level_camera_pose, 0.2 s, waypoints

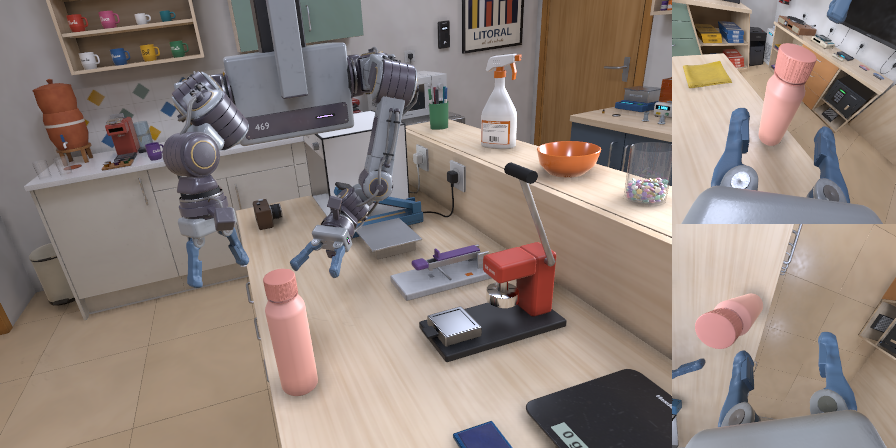R -220 316 600, 2 100 -10, -64 -6 -76, 72. L -89 407 739, -46 32 -83, -88 0 48, 72. Base. Camera 605, -5 40 91, 99 12 0
R445579400502600490436494424072 L478602435454532417412500548072 B500500500

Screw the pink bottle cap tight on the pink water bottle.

done
